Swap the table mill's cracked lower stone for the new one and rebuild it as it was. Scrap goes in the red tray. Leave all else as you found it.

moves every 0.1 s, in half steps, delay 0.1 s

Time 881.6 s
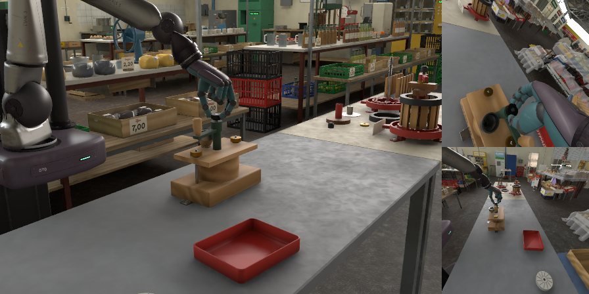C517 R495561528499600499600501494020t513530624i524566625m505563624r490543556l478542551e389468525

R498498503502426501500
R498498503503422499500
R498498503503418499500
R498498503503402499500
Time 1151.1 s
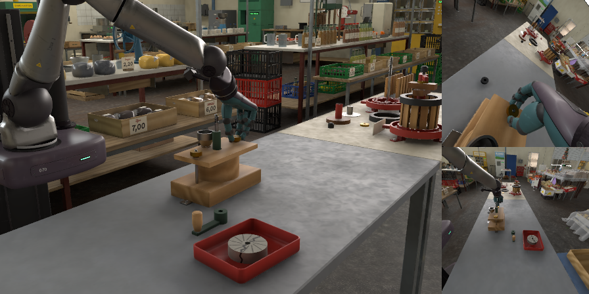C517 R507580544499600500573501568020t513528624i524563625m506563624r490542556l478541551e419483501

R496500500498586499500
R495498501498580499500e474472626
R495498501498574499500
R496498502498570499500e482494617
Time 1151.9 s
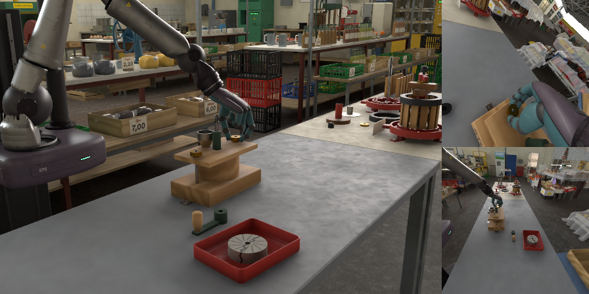C517 R507581544500600502597501477020t514528624i524564626m506564624r490542556l478541551e410475541

R497498501497596501500
R497498501497614501500
R499498502497630501500
R499498502497640501500
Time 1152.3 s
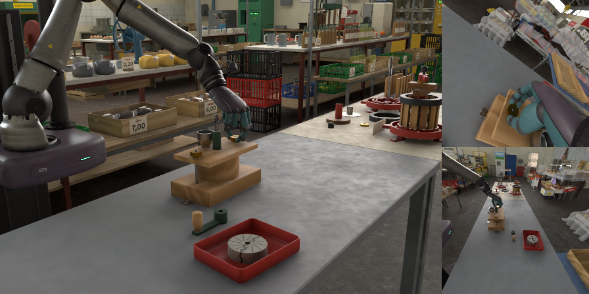C517 R507581544500600502566501425020t515528624i525563625m506563624r490543556l478542551e410480560

R498498503496642502500
R498498503498642503500
R498498503499642502500
R499498502499642502500
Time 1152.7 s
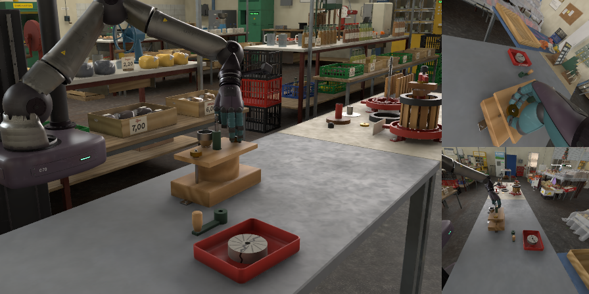C517 R507580544501600501485501401020t514528624i525563625m506563624r490543556l478542551e423495573

R497498501501628503500
R497498501501604503500
R497498501501570503500
R497498501501538503500
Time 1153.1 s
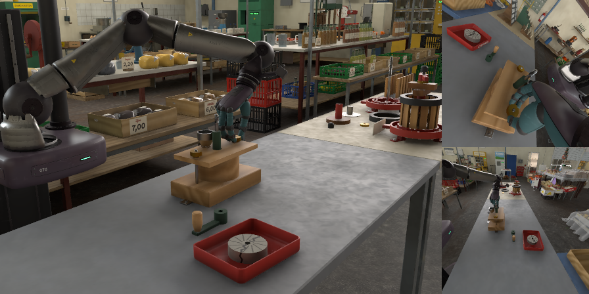C517 R507581544501600500422501437020t514528624i525563625m506564624r490543556l478542551e439509569

Rt507527490m500489496
hold
hold
R497496501500498500500t505521493i497488496m500491497
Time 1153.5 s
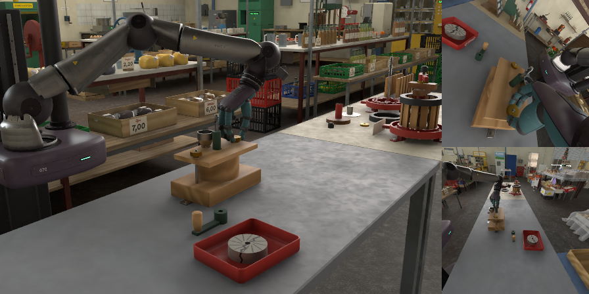C517 R507581544500600500416500446020t515528624i525563625m506564625r490543556l478542551e443512566

R497496501500492500500t501507498i499496499m500497499
R497496501500474500500t500499500i500501500m500501500
R497496501500448500500t500497500i500503500m500503500
R499496502500412500500t500496500i500505500m500505500
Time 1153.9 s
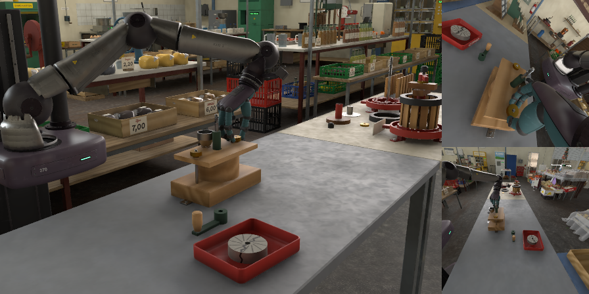C517 R507580544501600500420501439023t514526624i525565626m506565625r490543556l478542551e442511567

R497496501500384500500t500492500i499509500m500509500r500498504l500499504
R496496502497366501500t500494500i499507500m500507500r500499504l500499503
R495496501497358501500t500497500m500503500r500498507l501498506
R496498502497356501500l500500503
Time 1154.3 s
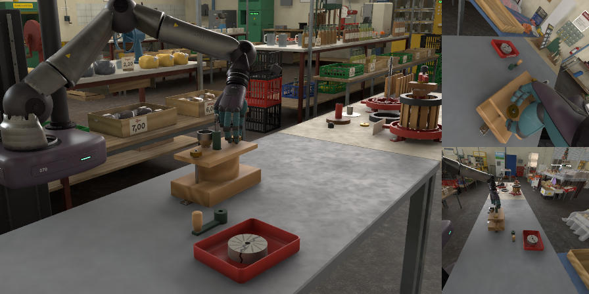C517 R508580544501600501477501403039t514520624i524573626m506574625r490541559l478540554e429501572

R496498502498354499500r500500504l500500503
R496500502498354499500t501501500r500500502l500500502
R495498504498358499500r500500502
R495498504498376499500
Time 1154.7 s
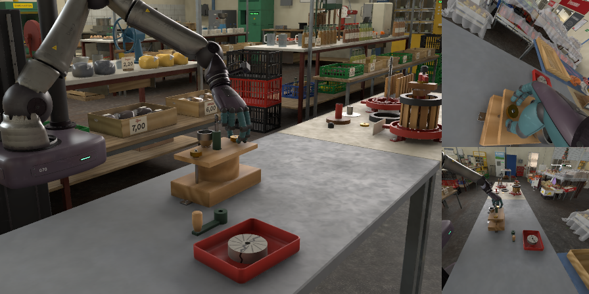C517 R508580544500600501560501420038t515520624i524574625m506573625r490540564l478540558e413485566

R496498502501394498500r500500501l501500501
R497498501501406498500i499500500
R498498499501416498500e505478394
R498496499499422497500l500499501
